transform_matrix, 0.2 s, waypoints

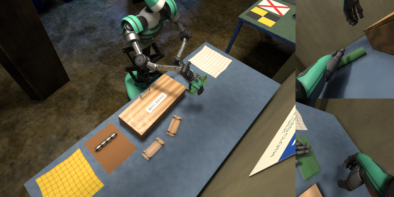R 699 -182 965, 0 0 -100, 87 50 0, 46, tips 15 17 125, 21 77 125, 4 78 126, -12 78 122, -27 80 109. L 576 -28 810, 55 -10 -83, -84 -7 -54, 30, tips 55 -104 75, 27 -144 97, 4 -154 102, -18 -145 97, -40 -123 85. Base. Camera 1041 -1036 2069, -39 41 -82, 70 71 2
right matrix: -0.502 0.865 0.004 0.699 0.865 0.502 0.001 -0.182 -0.001 0.004 -1.000 0.965; gripper: 0.046; thumb: 0.015 0.017 0.125; index: 0.021 0.077 0.125; middle: 0.004 0.078 0.126; ring: -0.012 0.078 0.122; little: -0.027 0.080 0.109
left matrix: 0.005 -0.838 0.546 0.576 -0.992 -0.073 -0.103 -0.028 0.126 -0.541 -0.831 0.810; gripper: 0.030; thumb: 0.055 -0.104 0.075; index: 0.027 -0.144 0.097; middle: 0.004 -0.154 0.102; ring: -0.018 -0.145 0.097; little: -0.040 -0.123 0.085
base: 0.000 0.000 0.000

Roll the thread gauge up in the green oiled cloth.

right matrix: -0.502 0.865 0.004 0.700 0.865 0.502 0.001 -0.182 -0.002 0.004 -1.000 0.965; thumb: 0.015 0.016 0.125
left matrix: 0.005 -0.838 0.545 0.576 -0.992 -0.073 -0.103 -0.028 0.126 -0.541 -0.832 0.795; index: 0.026 -0.143 0.097; middle: 0.004 -0.153 0.103
